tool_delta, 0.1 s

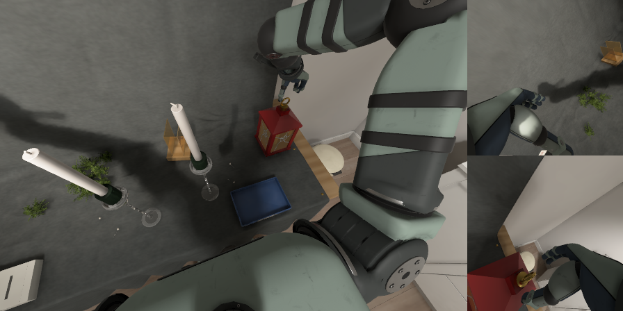R 188 401 483, 0 100 -1, 79 0 61, 65, tips 13 0 104, 20 78 106, 5 78 105, -8 34 55. L -643 167 87, 0 100 0, 15 0 -99, 81, tips 13 10 103, 18 -89 104, 3 -90 105, -11 -90 102. Base. Head -20 59. Camera 686, 0 86 51, 100 0 0

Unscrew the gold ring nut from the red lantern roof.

R500500505500500500501t500501500i500500500m500500500r500500500 L500500500t500500500 B500500500
